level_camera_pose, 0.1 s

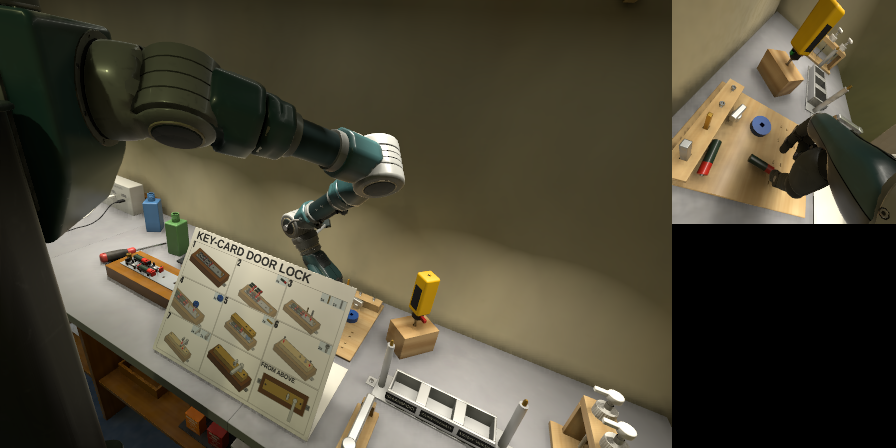R 36 565 725, 0 100 0, 80 0 -60, 15, tips 15 26 125, 16 68 125, 6 43 74, -10 40 66, -21 39 60. Base. Camera 637, 5 42 90, 99 -11 0
R509641431500600500580500440015t500500500i500500500m500500500r500500500l500500500 B500500500

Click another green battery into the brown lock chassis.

R510642431500600500580500440015
